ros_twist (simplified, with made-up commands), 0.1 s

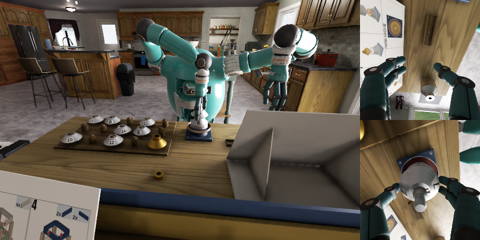R 370 115 110, -1 -1 -100, -100 2 1, 77, tips 0 -49 145, 12 45 147, -12 45 147. L 415 398 204, 0 -1 -100, -95 -30 0, 57, tips 0 37 146, 12 -37 147, -12 -37 147. Base. Camera 1119 260 423, -86 -28 -42, -31 95 0

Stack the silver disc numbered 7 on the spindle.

right_twist: {linear: {x: 0.000, y: -0.001, z: -0.082}, angular: {x: 0.00, y: 0.00, z: 0.00}}
right_gripper: {position: 0.062}
right_thumb: {thumb_x: 0.000, thumb_y: -0.013, thumb_z: 0.002}
right_index: {index_x: 0.000, index_y: 0.000, index_z: 0.000}
right_middle: {middle_x: 0.000, middle_y: 0.011, middle_z: -0.004}
left_twist: {linear: {x: 0.000, y: 0.000, z: 0.000}, angular: {x: 0.00, y: 0.00, z: 0.00}}
left_gripper: {position: 0.057}
left_thumb: {thumb_x: 0.000, thumb_y: 0.000, thumb_z: 0.000}
left_index: {index_x: 0.000, index_y: 0.000, index_z: 0.000}
left_middle: {middle_x: 0.000, middle_y: 0.000, middle_z: 0.000}
cmd_vel: {linear: {x: 0.000, y: 0.000}, angular: {z: 0.00}}
